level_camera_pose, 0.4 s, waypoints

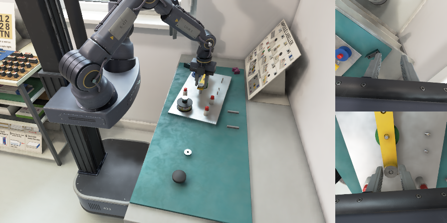R 159 638 935, 0 100 0, 92 0 -38, 32. L 28 524 1245, 0 100 0, -34 0 94, 38. Base. Camera 714, 0 66 75, 100 0 0
R540659484500600500592500462032 L507631561500600500466500594038 B500500500

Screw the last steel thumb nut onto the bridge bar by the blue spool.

R526647460500600500598500480035 L510637525500600500466500594038
